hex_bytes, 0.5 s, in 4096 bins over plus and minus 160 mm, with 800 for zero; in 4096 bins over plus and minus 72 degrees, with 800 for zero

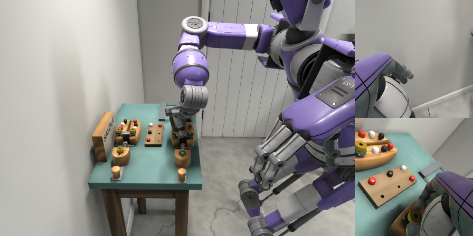R -1 520 739, 0 100 -1, -36 1 93, 13, tips 18 27 107, 17 66 108, 6 43 74, -10 40 66. L 172 241 266, 0 100 0, 99 0 17, 96, tips 15 12 123, 21 -106 124, 4 -106 125, -13 -107 122. Base. Camera 573, 0 52 85, 100 0 0

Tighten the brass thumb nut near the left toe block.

8278257FA7FC7F11A6DE6800800800800800800800800800800800800800800800800800800000800800800800800800800800800800800800800800800
